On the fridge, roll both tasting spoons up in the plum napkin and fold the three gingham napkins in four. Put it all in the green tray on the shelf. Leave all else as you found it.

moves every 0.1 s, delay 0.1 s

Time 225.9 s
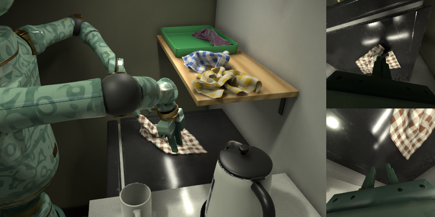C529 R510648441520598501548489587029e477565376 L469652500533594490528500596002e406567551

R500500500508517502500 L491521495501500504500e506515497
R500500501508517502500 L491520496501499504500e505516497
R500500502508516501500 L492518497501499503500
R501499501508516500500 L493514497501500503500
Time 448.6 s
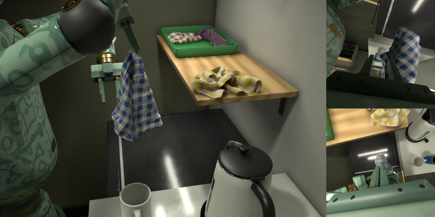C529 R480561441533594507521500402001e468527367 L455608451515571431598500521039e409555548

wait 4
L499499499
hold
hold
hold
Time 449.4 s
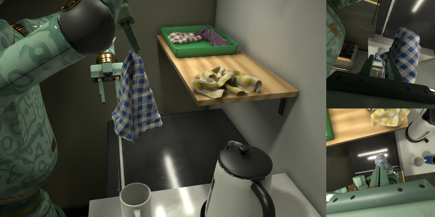C529 R480561441533594507521500402001e468527367 L455608451515571431598500521039e409555548

L501501496
L502503491
L504505485
L505507482e520497487
L505508481e520498487
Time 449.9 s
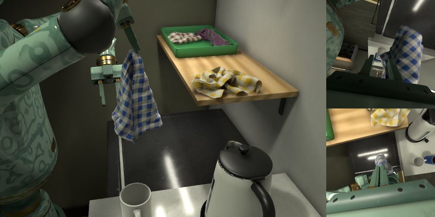C529 R480561441534594507521500402001e468527367 L456610446515571431598500521039e415554545

L504509482e519500487
L503510485e516503489
L504509488e513501490
L503507490e511502491
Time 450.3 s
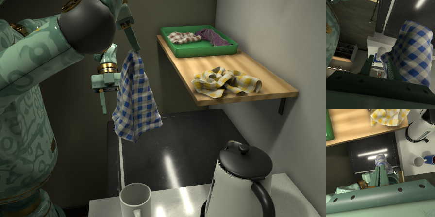C529 R480561441533594507521500402001e468527367 L458614439515571431598500521039e422555540

L501505493
L500503497
L500499499
hold
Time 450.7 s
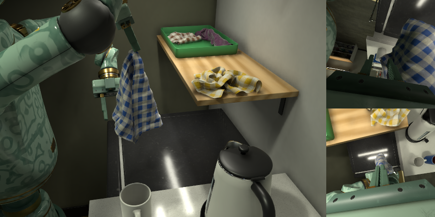C529 R480561441533594508521500402001e468527366 L459616437515571431598500521039e424555538

hold
hold
hold
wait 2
L500500500500500499491
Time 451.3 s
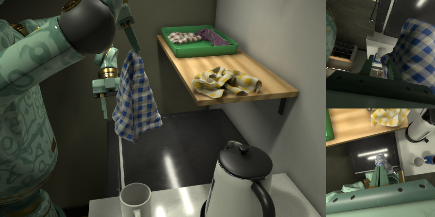C529 R480561441533594507521500402001e468527367 L459616437515571431598500521039e424555538

hold
L499500500500500500500
L499500500500500500490
hold
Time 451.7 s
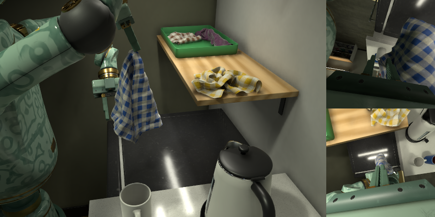C529 R480561441533594507521500402001e468527367 L459616437515571431598500521020e424555538

L499500500
L499500500500500500490
hold
L499500500500500500495
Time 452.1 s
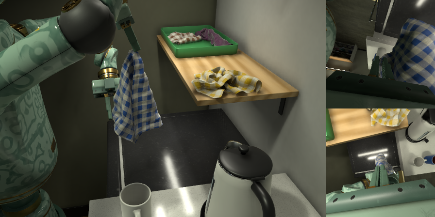C529 R480561441533594507521500402001e468527367 L459616437515571431598500521010e424556538

L499500500500500500495
hold
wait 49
R500500500 L500498507501500501500
R500501499 L502497515502500501500
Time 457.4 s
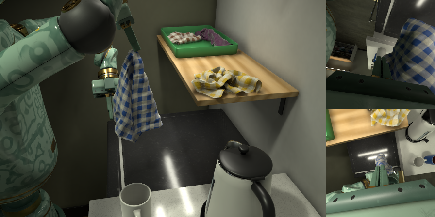C529 R480561441533594507521500402001e468527367 L458616437515571431598500521002e423555539

R501503499 L503495523503500501500
R501503500 L504494527504501501500
R501503500 L505493528505500501500
R501503500 L505491528506500501500
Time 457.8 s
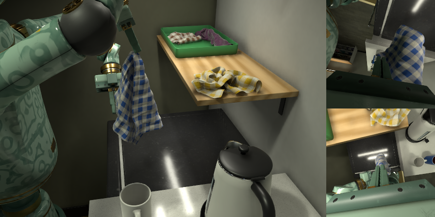C529 R481562441533594508521500402001e469528366 L460614447514574434598500521002e417554544

R501504500 L505489528507499501500
R501504500 L506488528507499500500
R501505500 L507486527508498500500e489483503
R501505500 L506484526509498500500e491482501
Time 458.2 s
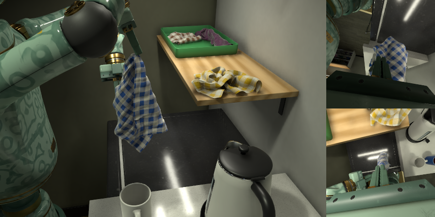C529 R481564441534594508521500402001e469529366 L463610459514580442598499522002e411550546

R501505500 L506482525510498499500
R501505500 L506483525510498499500
R501505500 L505481525510498499500
R500506500 L504481524510498499500
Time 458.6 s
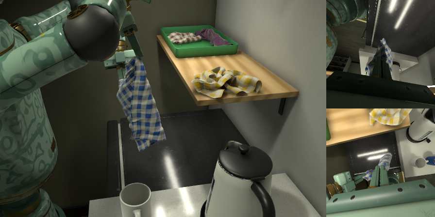C529 R482566441533594508521500402001e470531366 L466603469517587454597494524002e407543547

R500506500 L504480523511498499500
R501507500 L504479523512498499500
R501508499 L503478522512498498500
R501508499 L503477522513498498500
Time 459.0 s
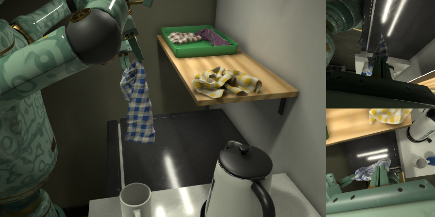C529 R482569441533594508521500402001e471533366 L468594479520593468596489526002e404537546

R500508500 L502476521514499498500
R500509500 L501476520513499498500
R500510500 L501477518513499498500e495479492
R500509500 L500480515512499498500
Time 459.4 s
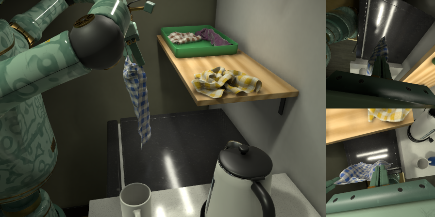C529 R483573441533594508521500402001e472535366 L469584488523596486595480525002e402529544

R499507499 L500484510509499499500
R499505499 L500489507506500499500
L500494504504500500500
hold
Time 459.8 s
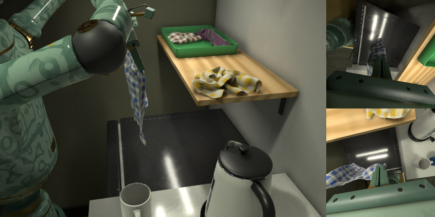C529 R483576441533594508521500402001e472537366 L469579492525597498594476522002e401525542

hold
hold
hold
hold
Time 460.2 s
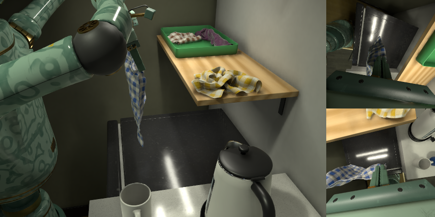C529 R483576441533594508521500402001e472537366 L469578493525597499595476522002e402525541

R500500500
hold
hold
hold
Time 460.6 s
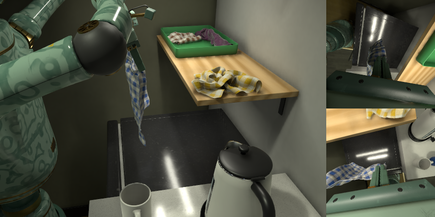C529 R483576441533594508521500402001e472537366 L469579493525597499595476522002e402525541

hold
hold
hold
hold
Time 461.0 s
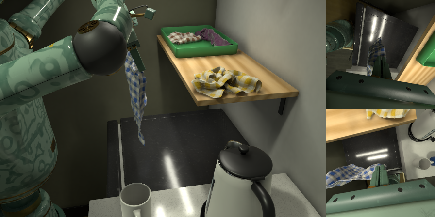C529 R483576441533594508521500402001e472537366 L469579493525597499595476522002e402525541

hold
hold
hold
hold
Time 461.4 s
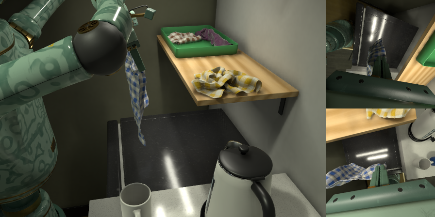C529 R483576441533594508521500402001e472537366 L469579493525597499595476522002e402525541

hold
hold
hold
hold
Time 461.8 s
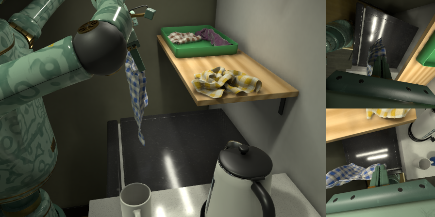C529 R483576441533594508521500402001e472537366 L469579493525597499595476522002e402525541

hold
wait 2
R497503499499500503500 L497504500501500503500
R495508499498500506500 L494509500501500507500
R493513498498500509500 L492514500502500511500
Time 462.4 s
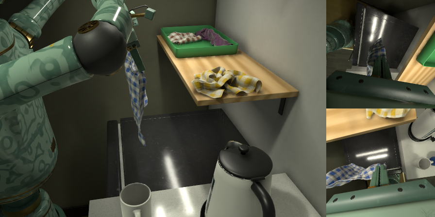C529 R482577441531595507521500402001e473538366 L468580493522598499595479522002e403525541

R491517498497500512500 L491517501503500514500
R490519497497500513500 L490519501503500515500
R490519498497500513500 L490519500503500515500
R490519498497500514500 L490519500503500515500
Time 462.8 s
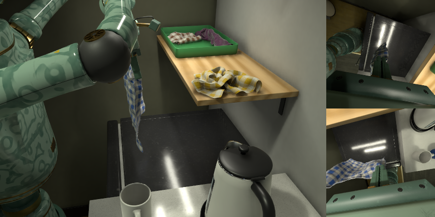C529 R478584440514599503521500402001e474543367 L464587493502600503598497522002e409524537

R490520498497500514500 L490519500503500515500
R491521498497500514500 L490519500502499515500
R491521498497500514500 L491519500502498514500
R491519498497500514500 L491518500502498512500e517511494
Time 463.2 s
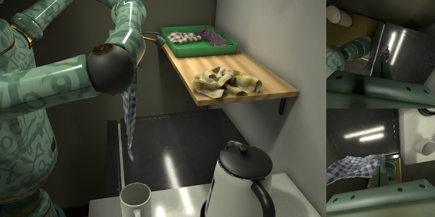C529 R475593440494600499521500402001e476550369 L460595493480598507596517523002e417525532

R492517498497500512500 L492516499502498511500e515512496
R494513498498500509500 L494512499501499509500
R496509499499500507500 L496508499501499506500
R498504499
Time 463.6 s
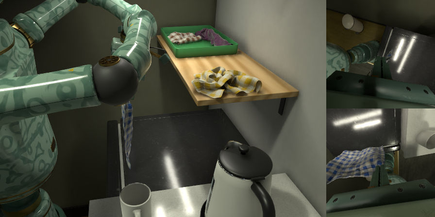C529 R472599439478597495521500402001e476555370 L458601493466594509592531525002e422529530

hold
L499499500
hold
hold
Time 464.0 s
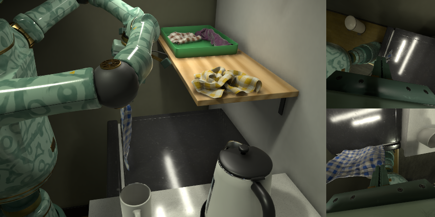C529 R472600439476597495521500402001e476555370 L457602493465593509591532526002e422529530

hold
hold
hold
hold
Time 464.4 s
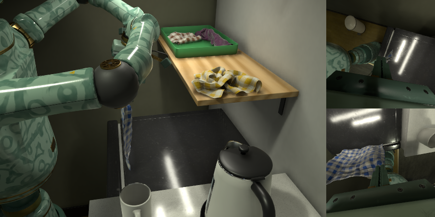C529 R472600439476597495521500402001e476555370 L457602493465593509591532526002e422529530

hold
hold
hold
hold
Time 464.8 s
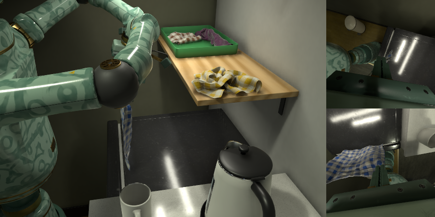C529 R472600439476597495521500402001e476555370 L457602493465593509591532526002e422529530

hold
hold
hold
hold
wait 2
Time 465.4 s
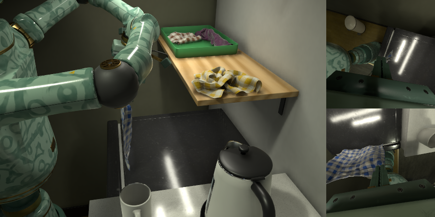C529 R472600439476597495521500402001e476555370 L457602493465593509591532526002e422529530

hold
hold
hold
hold
hold
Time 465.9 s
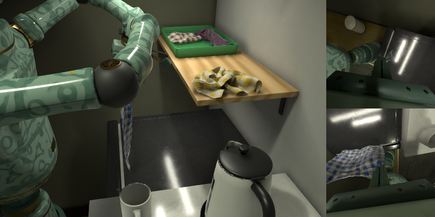C529 R472600439476597495521500402001e476555370 L457602493465593509591532526002e422529530

hold
R508504502500499496500 L508506502500501498500
R518508504502498492500 L518512504501501495500
R527513506503497488500 L527518506501502491500
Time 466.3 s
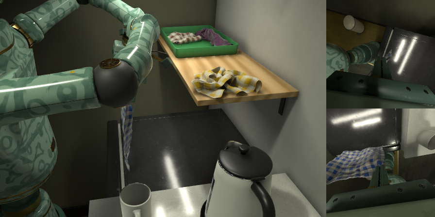C529 R475602440481598496523500403001e476555370 L461604494468594510592529525002e424531530

R531517507504496485500 L531521507501502488500
R529519507504495483500e501510498 L529522507501502485500
R525518506505495482500 L525521506502502484500
R522518505506494483500 L522520505503502483500
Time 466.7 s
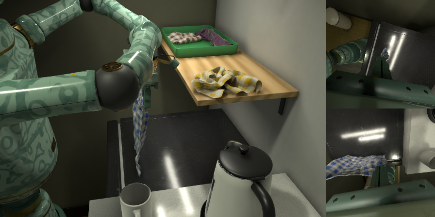C529 R487609443504600501529500404001e477558370 L473613496487598512597510523002e426538532

R520517504506493484500 L521519505503503483500
R519518504506493484500 L520519504502503482500
R519519505506493484500 L520520504502502482500
R519520505506493484500 L520521505502502482500
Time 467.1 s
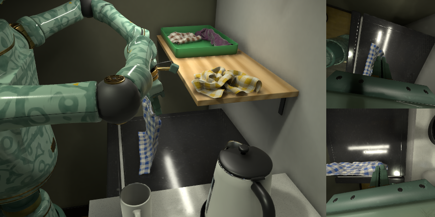C529 R496617445526596511539500408001e477564366 L482622498511598516597486520002e425544535

R519521504507493485500 L520521505502502483500
R519523504508493485500 L520523504501502483500
R519524504508492485500e498521486 L520524504501502483500
R520525504508493485500e498517487 L521525505501502483500
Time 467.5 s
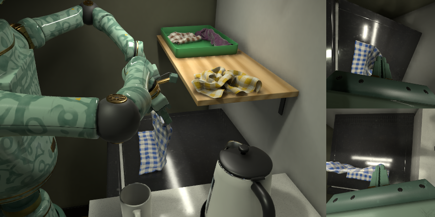C529 R504627447544586524548500412001e476572361 L490632500534592517591463516002e424553538

R521526504508493486500 L521526505500502483500
R520526504507495488500 L521526505500501484500
R519523503506496490500e496516495 L520522505500501486500
R515517503505498492500e500500501 L515517503500501489500
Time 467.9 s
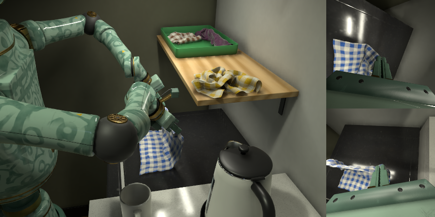C529 R512637449555575536555500417001e475580357 L499642502553583516582444515002e424563538

R511512502504499495500e503487505 L510512502500501492500
R506506501e503487505 L505507501500500495500
Re501493502
R500500499500500500500
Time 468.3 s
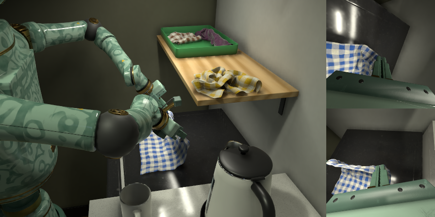C529 R515641449558571540556500417001e476577359 L502646503560579516577438515002e424567538

hold
hold
hold
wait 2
R496505499e501493505 L499505501
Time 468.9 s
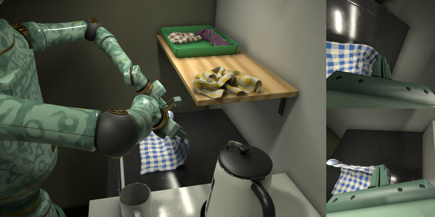C529 R515641449558571540556500417001e476577359 L502646503560579516577438514002e424567538

R492511499499502501500e502487511 L497512501
R487514498499504501500e502481517 L493515500
R482513497498505502500e501479520 L489514499
R476510495498506503500e500479521 L483510497
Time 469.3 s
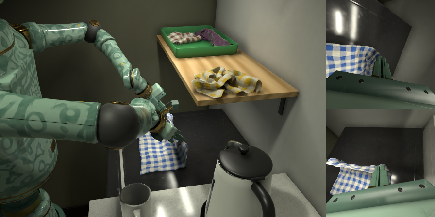C529 R512645448559572537553500415001e477570365 L500650503560579516577438514002e424570538

R472508494498507504500e500484518 L477508495
R472508493498507504500e499490515 L476507494
R472509493498507504500e498496514 L476509494499500500500
R473510494498507504500 L477509494
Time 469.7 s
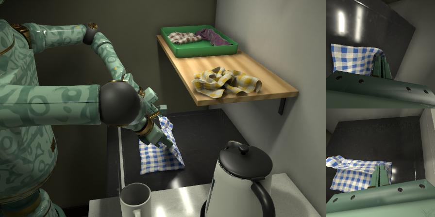C529 R501649446558576529544500410001e476565371 L491654501560579516577438515002e420573541

R473513494498507504500 L477510495499500500500
R475515494498507504500 L479512495499500500500
R478516494498507505500 L481514496499500500500
R481517495498507505500 L483514497498500500500
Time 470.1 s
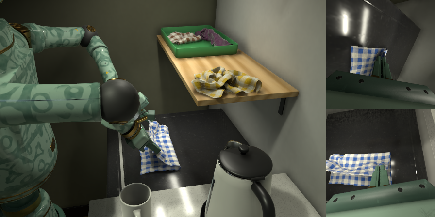C529 R490655443557580521535500406001e475569375 L482659499560579515577438516002e417577543

R485516496498506505500 L487513498e496508501
R488514496499505504500 L491511499e499505500
R492510497499503503500 L494509499e499504500
R496505498 Le499502500
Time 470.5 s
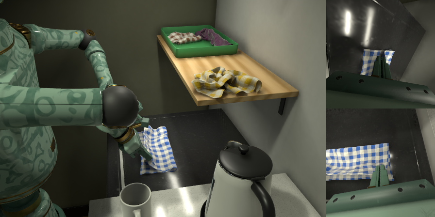C529 R484661442553583515527500404001e475573377 L477664498560579513577439517002e415580543

L499501500
hold
R500500500500501500500
hold
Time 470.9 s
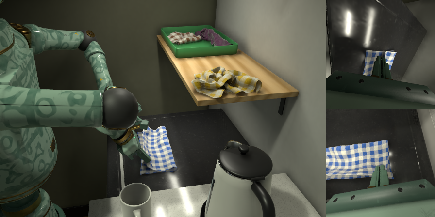C529 R484662441552584514526500404001e474573378 L477665498560579513577439517002e415580543

hold
hold
R498502499 L498502500
R497506499 L496505500
R495510498500501500500 L494508500
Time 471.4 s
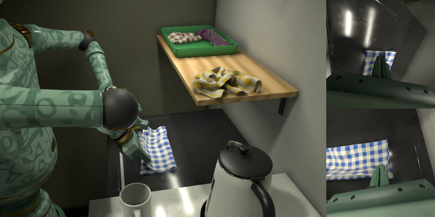C529 R483663441552584514526500403001e474574378 L476665498560579513577439517002e415581543

R494512498500502500500e498506506 L493509500500500499500
R494512498500502500500e497504509 L494508500
R495510498500502500500e497503508 L496506501
R497508498500503500500e498503506 L497505501
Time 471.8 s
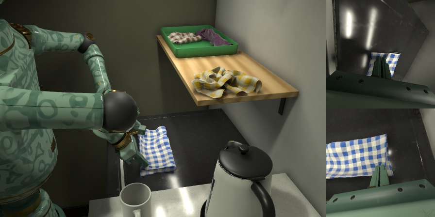C529 R481668441553584513524500403001e473577381 L474669498560579513577438517002e414583543

R497506498 L498503500
L499501500
hold
hold
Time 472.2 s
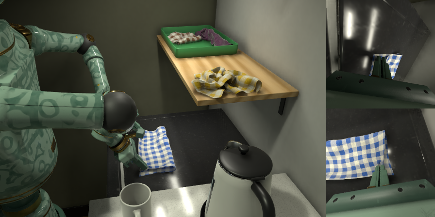C529 R480670441553584512522501402001e473578382 L473670498560579513577438517002e414584543

R500500498499500500510 L500499500500500500505
R501500496499500500512 L501499500500500500507
R501499496 L501498500
R500499496501500500506 L502498500500500500504
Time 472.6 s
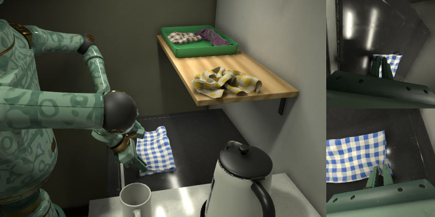C529 R481670439553584511522500402013e473577381 L474670498560579513577438517008e414584543

R500500496e500497501
R501500496500500500507 L501498500500500500504
R501499497 L501498500
R500499496 L500498500
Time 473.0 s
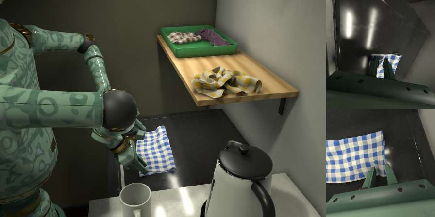C529 R481670438553584512521500402026e473576380 L474669499560579513577438517016e414583543

R500496497 L496497502
R499492497 L489496504
R498487498 L485494505
R498483497500500499504 L484492505500500500504
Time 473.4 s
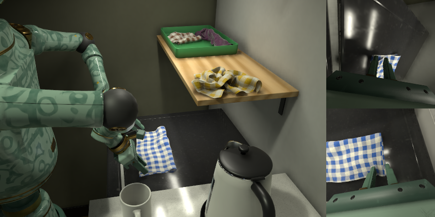C529 R481667437553584512522500402026e474574379 L471668500560579513577438517016e411582545

R500480497500499500500 L487488505
R500479497500498500500e503480495 L491486505e490489508
R501480497500497500500 L494484504e492488507
R501482498500496500503 L496484503e493489506
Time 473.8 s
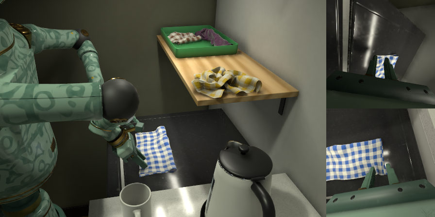C529 R481659435553584513524500403030e475566377 L467662502560579513577438517020e407579548

R501486499500497500500 L497487501
R500490499500497500500 L499490500500500500503
R500495499 L499494500
hold
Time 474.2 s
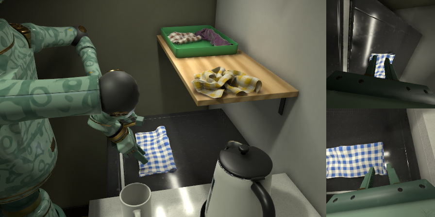C529 R481654435552584515528500404033e476562375 L466658502560579513577438517023e405576549

hold
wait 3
R501495497 L501497498501504502500
R502490493 L502493496502508504503
R503484489500499500500 L503488493503512506500
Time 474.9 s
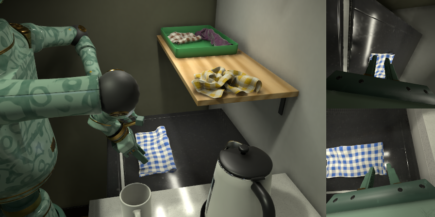C529 R481653434552584515528500404033e476561373 L467657502559580512578439513025e405574550

R504481487500498500500 L504487491504514508500
R505479485 L504487490505515508500
R506477484500499500497 L505489490506516507505
R506476484500498500497e498478478 L505492490507515506500e512490495
